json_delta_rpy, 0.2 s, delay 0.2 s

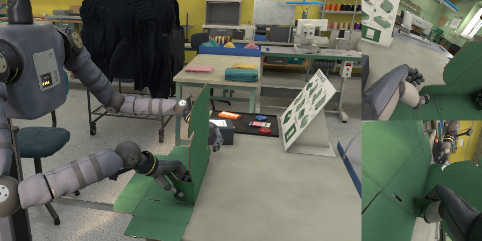R 569 -109 27, 63 -11 -77, 19 98 2, 0, tips 11 45 121, 16 57 126, 4 55 125, -12 53 121, -28 52 109. L 618 195 62, 7 -87 -49, -100 -8 0, 35, tips 15 -22 124, 21 -72 125, 4 -72 125, -12 -73 122, -27 -75 109. Base. Camera 712 -1015 591, -15 93 -34, 99 17 2

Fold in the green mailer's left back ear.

{"left": {"position": {"x": -29.4, "y": -8.5, "z": -1.5}}}
